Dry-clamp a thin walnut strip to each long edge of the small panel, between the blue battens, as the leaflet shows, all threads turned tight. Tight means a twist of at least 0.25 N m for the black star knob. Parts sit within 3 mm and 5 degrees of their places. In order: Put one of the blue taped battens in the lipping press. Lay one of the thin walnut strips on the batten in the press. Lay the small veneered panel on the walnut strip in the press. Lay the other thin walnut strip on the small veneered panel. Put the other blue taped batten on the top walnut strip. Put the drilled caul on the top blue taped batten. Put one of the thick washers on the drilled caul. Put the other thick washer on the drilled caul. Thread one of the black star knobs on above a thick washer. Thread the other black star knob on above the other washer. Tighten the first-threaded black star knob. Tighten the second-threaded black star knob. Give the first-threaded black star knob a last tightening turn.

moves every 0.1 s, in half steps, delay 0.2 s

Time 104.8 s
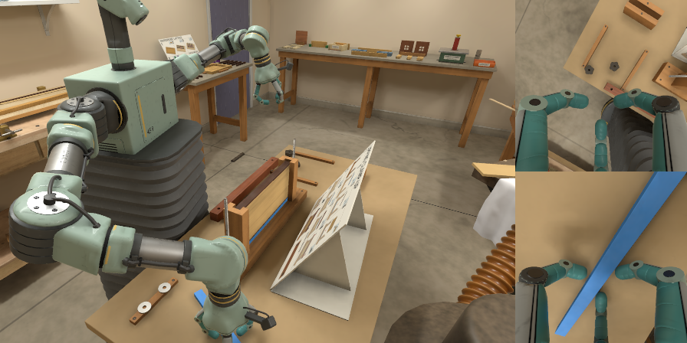C529 R484661352500600500420500439044t500470632i526515633m474515633e417578347 L514595552530595504550487414040t500528633i524486632m476486633e467549614

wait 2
Rt500502500i496497500m504497500
hold
Rt500506500i496497500m504497500
Ri496498500m505498500
Ri496498500m505498500
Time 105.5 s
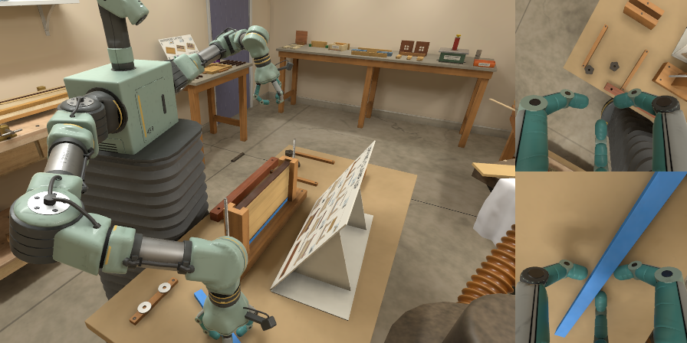C529 R484662352500600500420500439039t500471632i523513633m476513633e417578347 L514595552530595504550487414040t500528633i524486632m476486633e467549614

Rt500503500i496498500m505498500
Rt500503500i496497500m504497500
Rt500498500i500499500m504497500
Ri501500500m505497500
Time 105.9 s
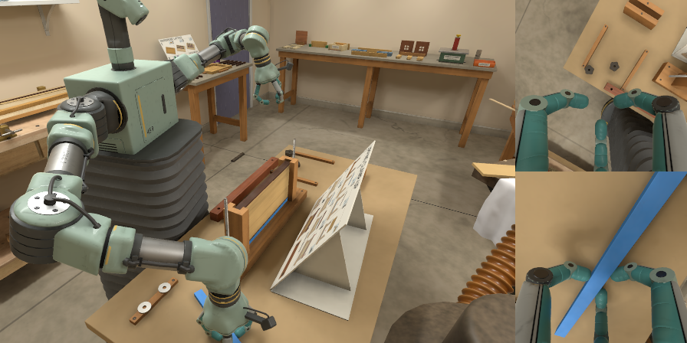C529 R484662352500600500420500439030t500476632i520511633m481512633e417578347 L514595552530595504550487414040t500528633i524486632m476486633e467549614

Rm505497500
Rt500503499i497498498m501499498
Rt500506498i495497497m501498497
R498494500m500498498
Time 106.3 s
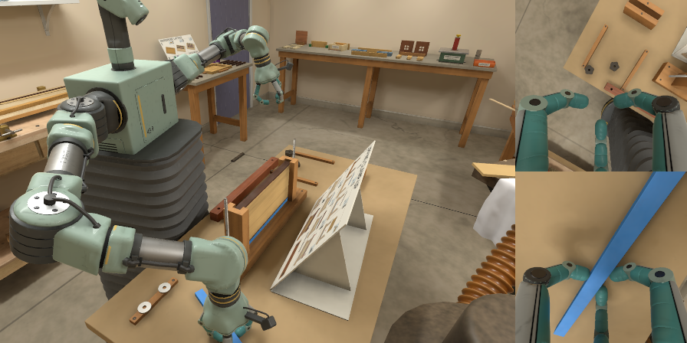C529 R484662352500600500420500439027t500474633i519511633m485509633e417578347 L514595552530595504550487414040t500528633i524486632m476486633e467549614

R498488500i497498499m501498499
R498482500t500503499m502497499
R498478502
R498476502i499497499
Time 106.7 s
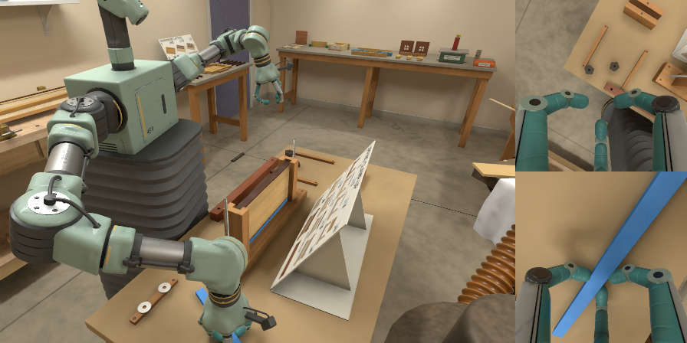C529 R484661352500600500420500439024t500476632i516510632m485509632e417578347 L514595552530595504550487414040t500528633i524486632m476486633e467549614

R498472502
R498474500
hold
hold
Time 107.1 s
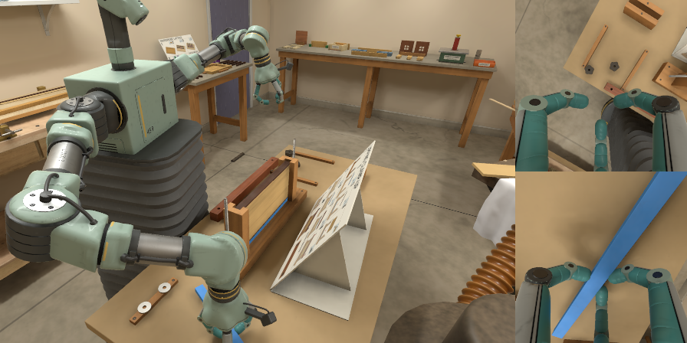C529 R484658352500600500420500439024t500476633i516510632m486509632e417576347 L514595552530595504550487414040t500528633i524486632m476486633e467549614

hold
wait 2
Ri499496499m500497499
hold
hold
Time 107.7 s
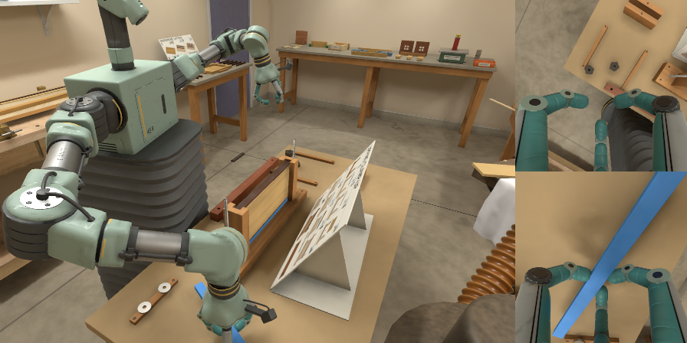C529 R484656352500600500420500439024t500476633i516510632m486509632e416575346 L514595552530595504550487414040t500528633i524486632m476486633e467549614

R498468502496502496500
R498440504492506490500
R498406504484512480500
R498388508478516472500
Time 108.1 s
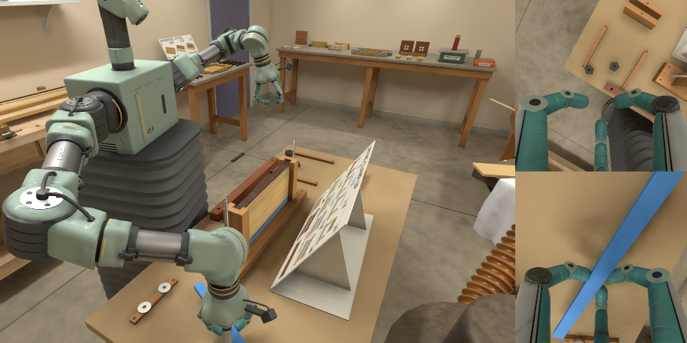C529 R484656352500600500420500440024t500476633i516509632m486509632e416575346 L514595552530595504550487414040t500528633i524486632m476486633e467549614

R498378510476522466500
R502372514476524464500
R506366518484528470500
R514360526492532476500 L498498500
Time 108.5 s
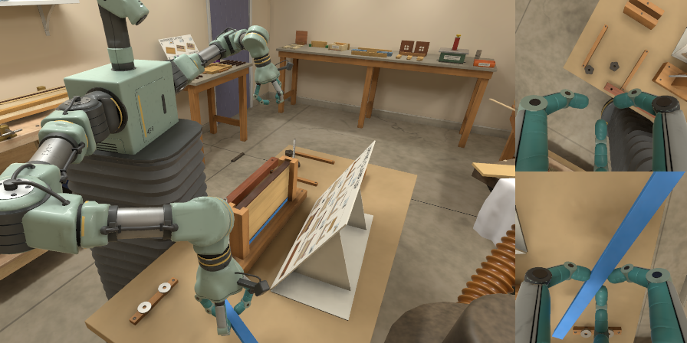C529 R484640352513599489416505446024t500476633i516509632m486509632e408570344 L514595552530595504550487414040t500528633i524486632m476486633e467549614

R524358536502534482500e522452506
R536364552510536486500e546446512
R552390574514538486500e568448518
R564420594518540488500e592462526
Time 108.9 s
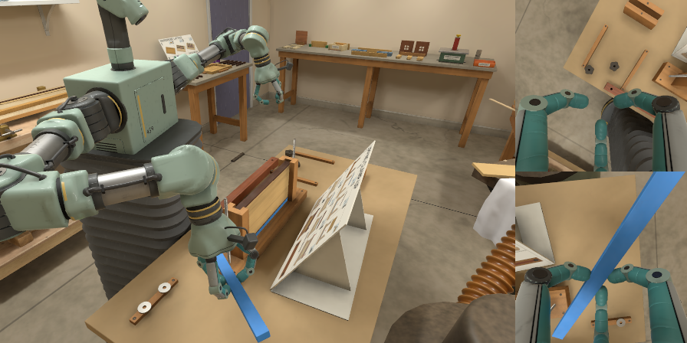C529 R486619355525595480410515459024t500476633i516509632m486509632e405564344 L514595552530595504550487414040t500528633i524486632m476486633e468549614

R570454614520540488500e600476530
R568478626522540488500
R558494636524540488500
R544502644524540488500
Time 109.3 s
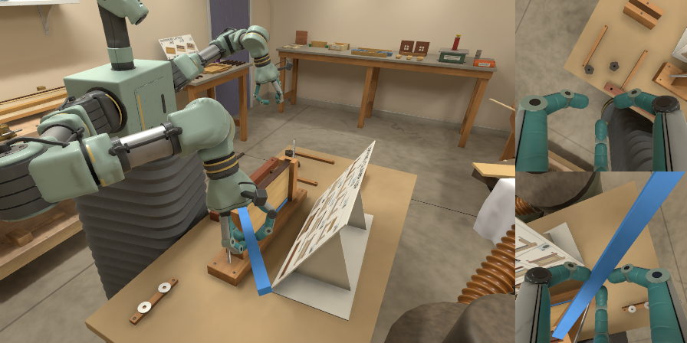C529 R496604369528594482405524481024t500476633i516509632m486509632e417557347 L514595552530595504550487414040t500528633i524486632m476486633e468549614

R528502648526540490500
R516502652526540492500
R504502652526538494500
R496502652524536496500
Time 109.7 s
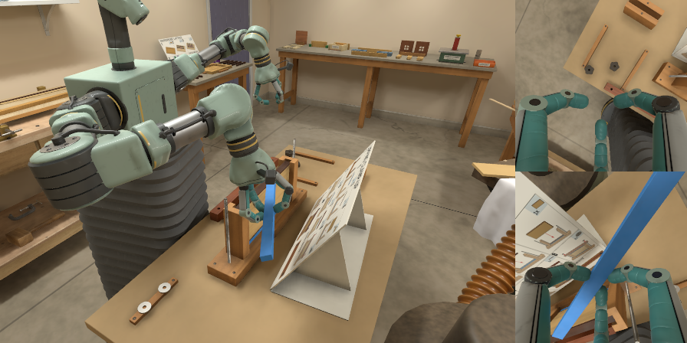C529 R504604388530595487405530502024t500476633i516509632m486509632e432557353 L514595552530595504550487414040t500528633i524486632m476486633e468549614

R490504652524534496500
R486504650522532498500
R486508644510530500500
R486512634498526502500
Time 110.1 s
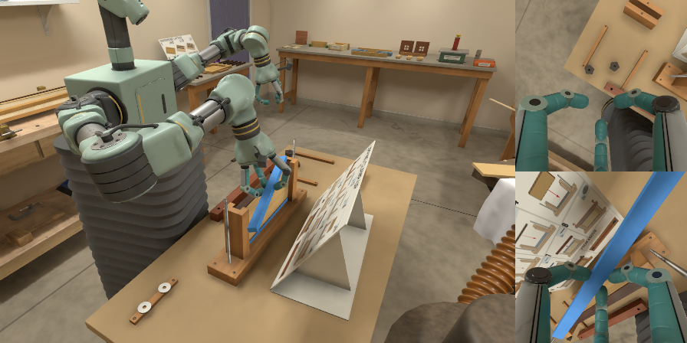C529 R505605415531595494409531529024t500476633i516509632m486509632e446559362 L514595553530595503550487414040t500528633i524486632m476486633e467549614

R488518612484522502500
R490524586476518502500
R492532556478512502500
R494538530486508502500
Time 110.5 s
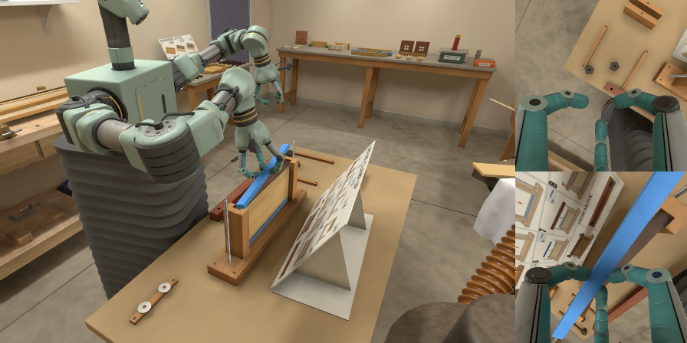C529 R503606435530595493414530542024t500476633i516509632m486509632e462559376 L514595553530595504550487414040t500528633i524486632m476486633e467549614

R496530510
hold
hold
hold
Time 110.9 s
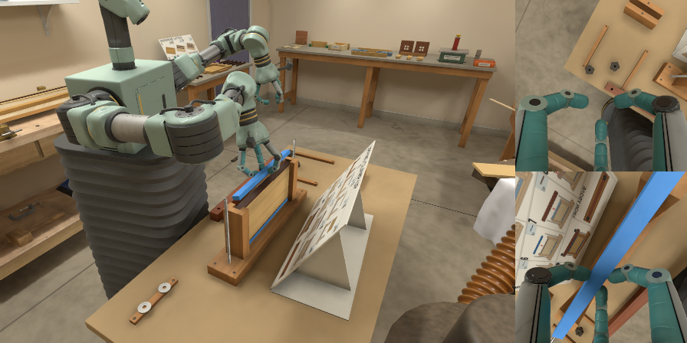C529 R502612444528594481417534544024t500476633i516509632m486509632e469558387 L514595553530595503550487414040t500528633i524486632m476486633e468549614

hold
hold
hold
R496498498
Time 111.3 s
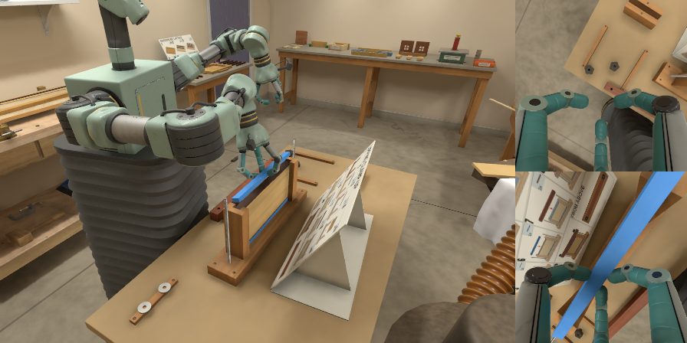C529 R502613444528594481417534544024t500476633i516509632m486509632e469559387 L514595553530595503550487414040t500528633i524486632m476486633e467549614

hold
hold
hold
hold
hold
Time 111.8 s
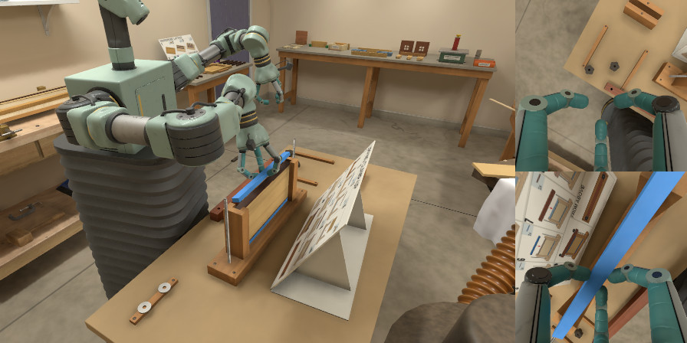C529 R502613444528594481417534544024t500476633i516509632m486509632e469559387 L514595553530595503550487414040t500528633i524486632m476486633e468549614

hold
hold
R496498496
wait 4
R500502500498502502500
R504508500498504502500
R504510502
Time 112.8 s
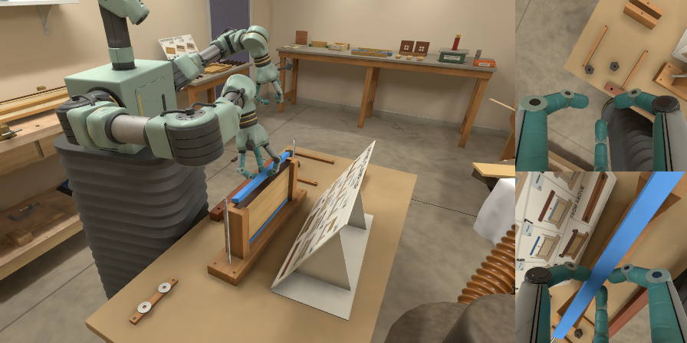C529 R502613444528594481417534544024t500476633i516509632m486509632e469559387 L514595553530595503550487414040t500528633i524486632m476486633e468549614

R502510500
R498510500
R498510498
R498508502
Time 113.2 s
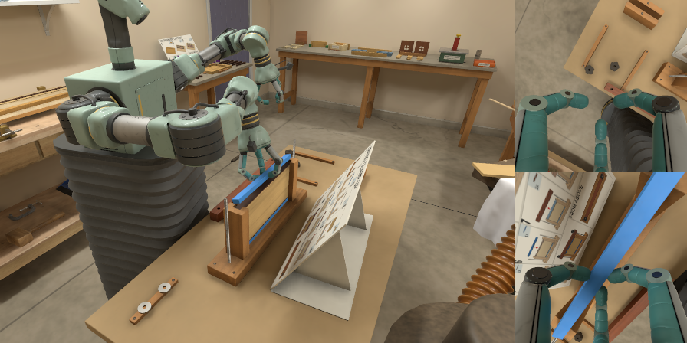C529 R503615444526594479417533545024t500476633i516509632m486509632e470559388 L514595553530595503550487414040t500528633i524486632m476486633e468549614

R500504504
R500502504502500500500
R500502502
R498502500504500498500
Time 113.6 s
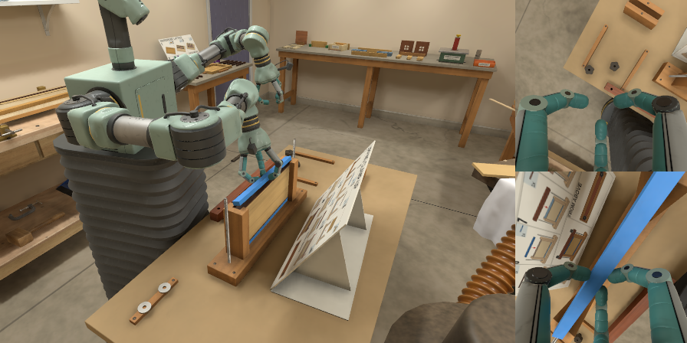C529 R503617444526594479417533546024t500476633i516509632m486509632e470561388 L514595553530595503550487414040t500528633i524486632m476486633e468549614

R496502500506500500500
R494502500508500504500
R494500500508500508500
R494498500512500516500
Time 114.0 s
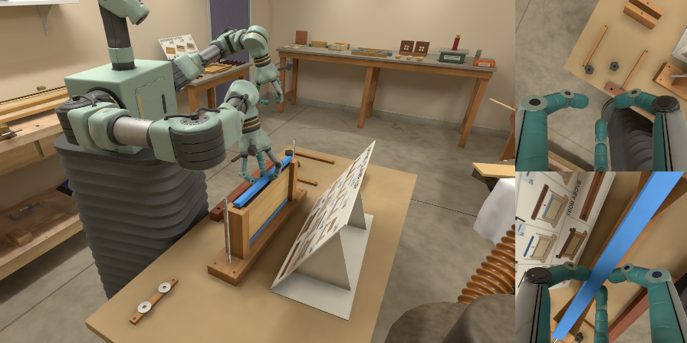C529 R503618444527594481418533546024t500476633i516509632m486509632e470562388 L514595553530595503550487414040t500528633i524486632m476486633e468549614

R496498498514500524500
R498498498516500530500
R500498496518500530500
R500500496516500526500
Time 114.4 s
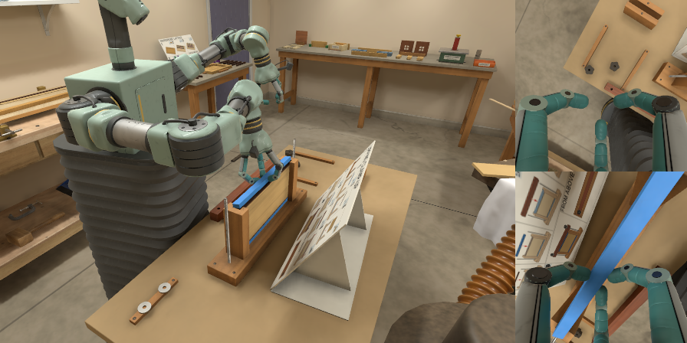C529 R503618445520597486416524548024t500475633i516509632m486509632e469564386 L514595553530595503550487414040t500528633i524486632m476486633e467549614

R500502496514500522500
hold
R498500498506500508500
R498498498
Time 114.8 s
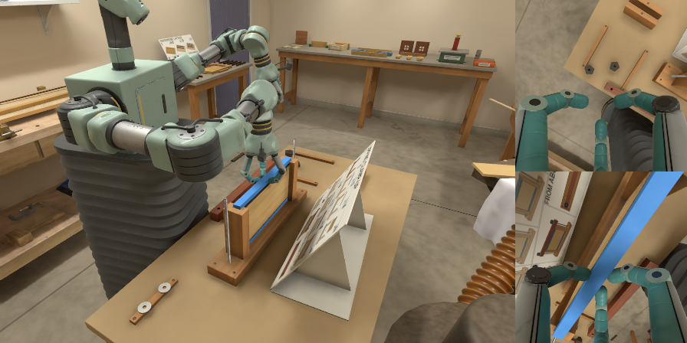C529 R503618445504600495413506549024t500475633i516509632m486509632e469566385 L514595553530595503550487414040t500528633i524486632m476486633e467549614

R498498498
hold
hold
hold
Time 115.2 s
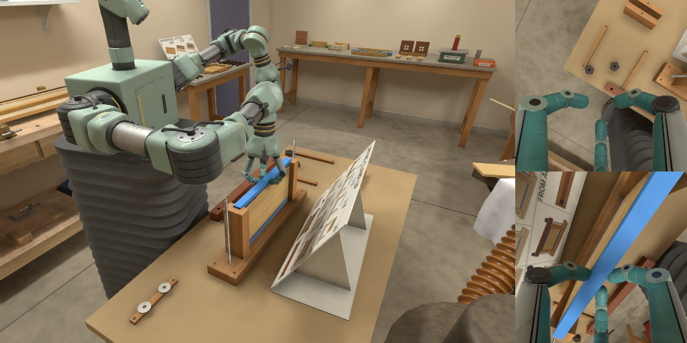C529 R503619445501600497413502549024t500475633i516509632m485509632e468567385 L514595553530595503550487414040t500528633i524486632m476486633e467549614

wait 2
Lt500502502i502499502m498499502
Lt500513510i512493510m488493510
Lt500528514i529483516m471484516
Lt500541512i538478512m462478512
Lt500540504i534480504m466480504
Lt500525500i521488499m479488499
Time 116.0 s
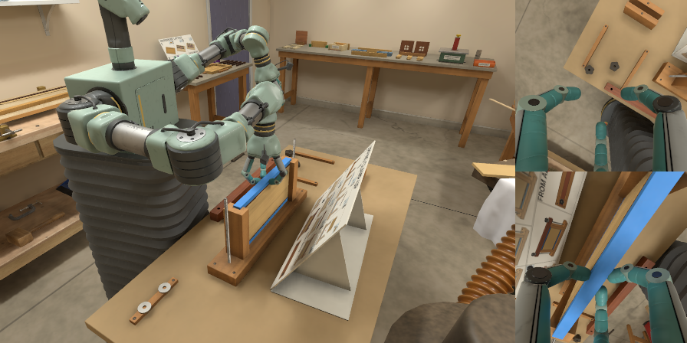C529 R503619445501600497413502549024t500475633i516509632m485509632e468567385 L514595553530595503550487414080t500547645i543476646m458476646e467549614

Lt500514498i510494498m490494498
hold
Lt500504499
Ri500498499m500498499 L496498496t500496500i497501500m502501500
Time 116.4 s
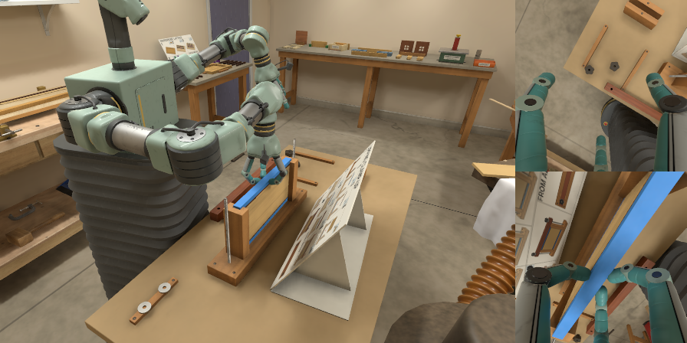C529 R503619445501600497413502549024t500475633i516509632m485509632e468567385 L514595553530595503550487414142t500581647i570460647m430459647e468549614

Rt500501500i500499500m500499500 L488510482498498502500t500487500i490506500m510506500
R498500498t500499500i501500500m499500500 L478524462496494506500i490506500e524490480
Rt500498500i502501500m498501500 L468544438492488514500t500490499i491506499m509505499
R496496498t500497500i503502500m497502500 L460558420488482524500t500494499i491505499m509505499
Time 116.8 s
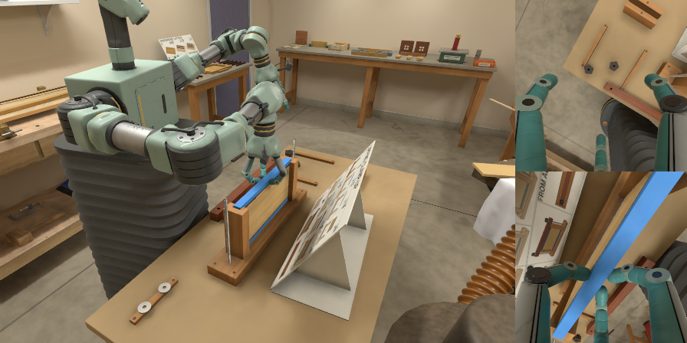C529 R503619445501600497413502549024t500475633i516509632m485509632e468567385 L514595552530595503550487414138t500577647i567461647m433461647e468549614

R496472496500498496500t500496500i504502500m496502500 L452568404488476528500t500495500i490506500m509506500
R494444490500494492500t500496500i507504500m492504500 L448574396488470528500t500495500i489506500m510506500
R486422474500488480500t500499499 L444578392490466526500t500494500i489506500m511506500
R476414452502480470500 L442580392492464522500t500492500i489506500m510506500
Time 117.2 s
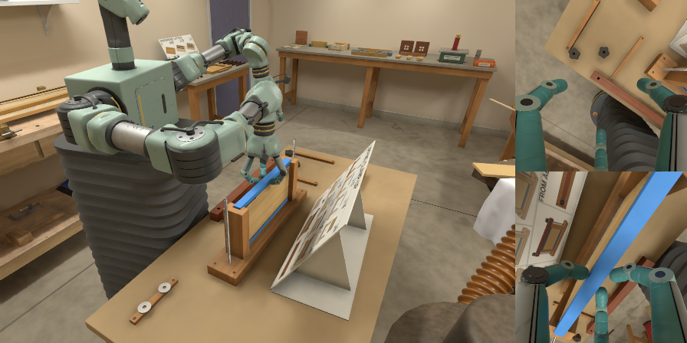C529 R503617444502600497413503549032t500471633i519511632m482511632e468567385 L508605539518598500560489421109t500565647i553470646m447469647e475548608

R466422428498474462500t500502500 L440580392494464518500t500492500i489506500m510506500
R462436410496470462500 L442580390496464514500t500491500i489506500m510506500
R456452394490466468500 L444582392498464512500t500491500i496503500m509505500e580548388
R454462384484464478500 L446584398498468510500t500491500i496503500m504502500
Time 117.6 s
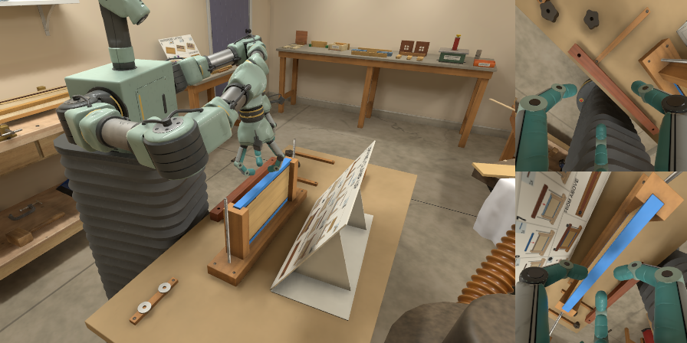C529 R501606439515599498410514541040t500471632i524514632m476514633e462559377 L500617525508600499573494432087t500557647i542476646m457475647e489552594

R454472376478460490500 L452582412500472508500t500490500m503502500
R452480372476458500500 L460578428500478506500t500499500m502501500
R452484374474456504500 L472570452t500497500i493504499m508505499
R452486376474454508500 L484558474500492502500t500495500i499500500m501501500
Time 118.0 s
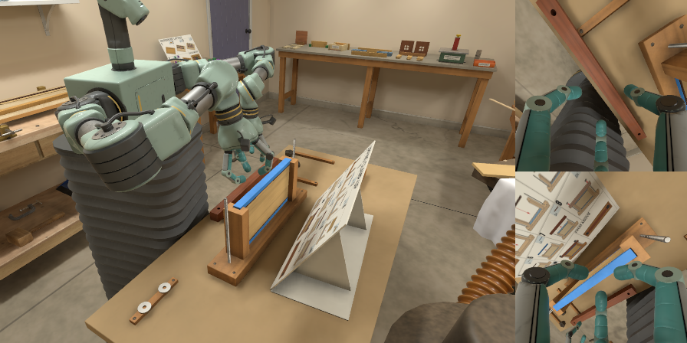C529 R494599418530595495407531519040t500472633i524514632m476514633e446555362 L491632506501600500585499448068t500545647i535480647m465480647e501560577

R452488376474454508500 L492540490t500495500
R454488374474454510500 Lt500495500m497498500
R452488372476456512500
R452486368476456512500
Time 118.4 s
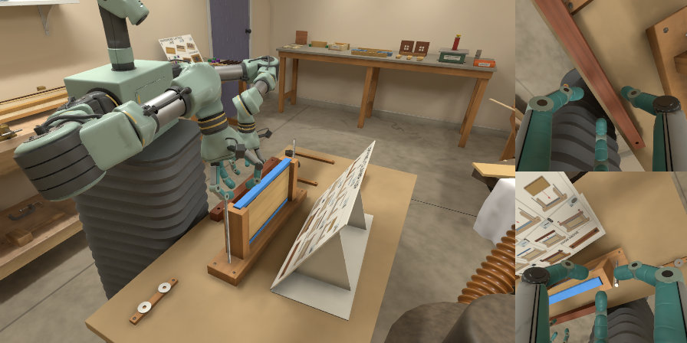C529 R487597398529595489404528491040t500472633i524514632m476514633e428552352 L489641502500600500588500452062t500541647i533481646m467481647e505568568

R450486366476458514500
R450486364476460514500
R454488374480466512500
R458490386482472512500
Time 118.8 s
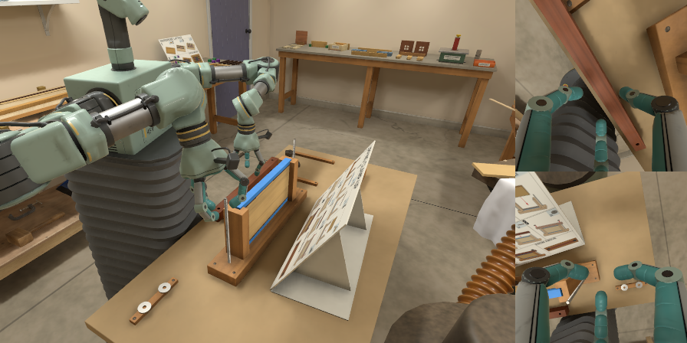C529 R480596377526595483408519465040t500472633i524514632m476514633e410553346 L489641502500600500588500452062t500539647i534480646m466480646e505569568

R466490410488480510500
R472492430492486508500
R482494458494492504500
R490496478496496502500
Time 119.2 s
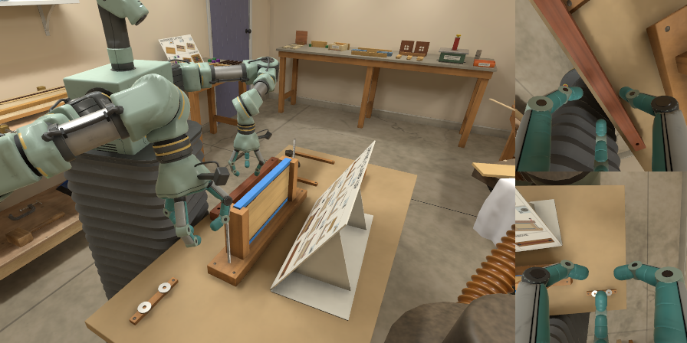C529 R473595358523595479414510451040t500472633i524514632m476514633e398555344 L488641501500600500588500452062t500539647i534480646m466480646e505569568

hold
hold
hold
hold
hold
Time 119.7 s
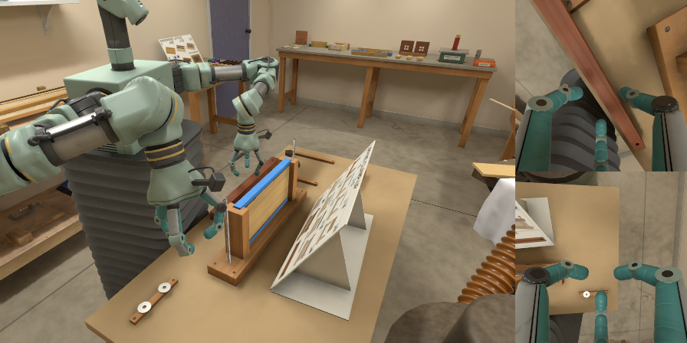C529 R472594354522595478415508448040t500472633i524514632m476514633e395556344 L489641502500600500588500452062t500539647i534480646m466480646e505569568

hold
R498496504
R500494506
R500494508
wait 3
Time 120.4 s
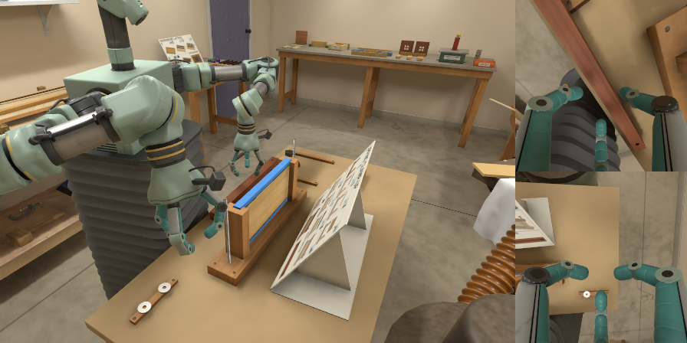C529 R472594354522595478415508448040t500472633i524514632m476514633e395556344 L489641502500600500588500452062t500539647i534480646m466480646e505569568

hold
L496524502
L496548502
L496568502
L498568502
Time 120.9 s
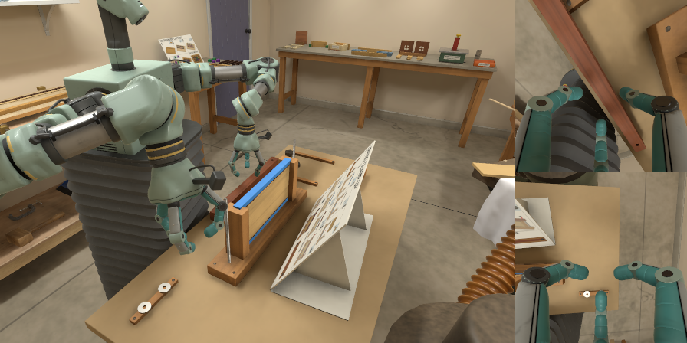C529 R472594355522595478415508448040t500472633i524514632m476514633e395556344 L489642501500600500588500452062t500539647i534480646m466480646e505569568

L498558502
L498544502
L498526502
L498512502
